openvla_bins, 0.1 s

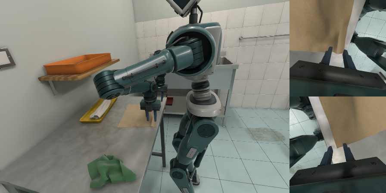R 106 22 1011, -2 89 45, -96 -13 23, 34. L 42 134 808, 10 90 42, 96 3 -28, 34. Base. Camera 1330, -10 -90 -42

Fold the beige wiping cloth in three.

116 121 127 127 127 122 78 121 121 125 128 125 127 80 128 128 128
